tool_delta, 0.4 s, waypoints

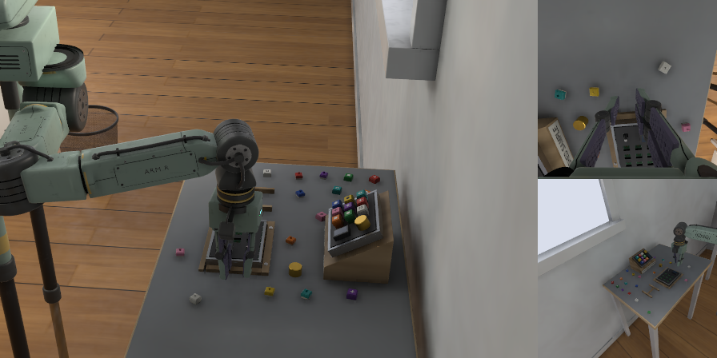R -42 840 1078, 0 100 0, -98 0 17, 26. Base. Camera 1694, 1 52 85, 100 -2 0

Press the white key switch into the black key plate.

R536552500500500528500 B500500500
